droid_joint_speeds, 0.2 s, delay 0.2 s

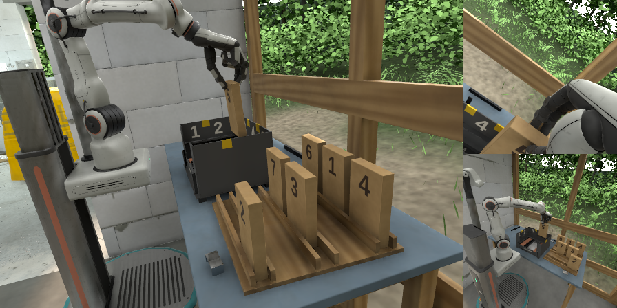R joints 35 -16 114 22 53 -66, 526 -181 394, 18 0 -98, 98 0 18, 24, tips 22 43 176, 34 88 178, 9 88 178, -14 60 80, -31 60 73. Torso joints 470. Base. Camera 272 -1166 475, 21 92 -32, 96 -26 -11

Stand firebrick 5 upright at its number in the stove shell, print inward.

[0.05, 0.30, 0.25, 0.76, -0.37, -0.70, 0.93, 0.000, 0.000, 0.000, 0.000, 0.000, 0.000, 0.000, 0.000, 0.000, 0.000, 0.000, 0.000, 0.000, 0.000, 0.000, 0.001, 0.000, 0.000, 0.00]
